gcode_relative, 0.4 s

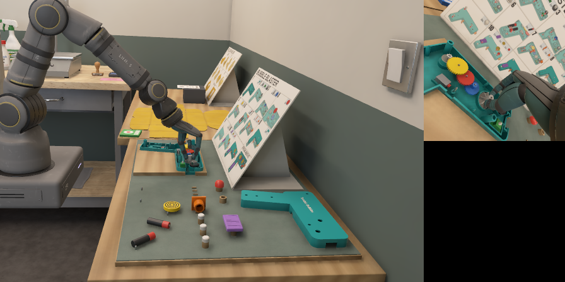R 511 40 43, 1 0 -100, 100 3 1, 3, tips 13 28 105, 13 51 106, 5 37 54. Base. Camera 451 -1063 442, 11 95 -30, 99 -9 5

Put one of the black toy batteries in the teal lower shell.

G91 G1 X0.1 Y-1.9 Z13.6 A0.0 B0.0 C0.0 S7.2
M100 (thumb) -0.1 -3.8 0.3
M100 (index) 0.0 3.8 0.4
M100 (middle) 0.1 -1.0 2.1
